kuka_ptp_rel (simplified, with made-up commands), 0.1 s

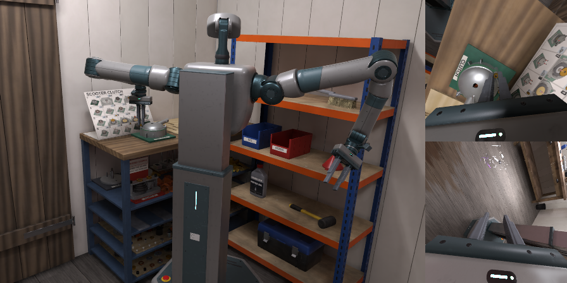R joints 12 112 -78 124 -72 62 -34, 16 -530 899, -64 30 -71, -31 74 60, 42. L joints 66 104 -80 118 -91 75 -150, 332 612 953, 0 0 -100, -26 97 0, 12. Torso joints 747. Base. Camera -1478 -582 1470, 89 36 -28, 38 -92 4

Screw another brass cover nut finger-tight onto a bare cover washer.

R: GRIP(42.6)
L: PTP_REL {A1 -0.10, A2 -0.18, A3 0.15, A4 0.21, A5 -0.45, A6 0.36, A7 0.44}
L: GRIP(26.1)
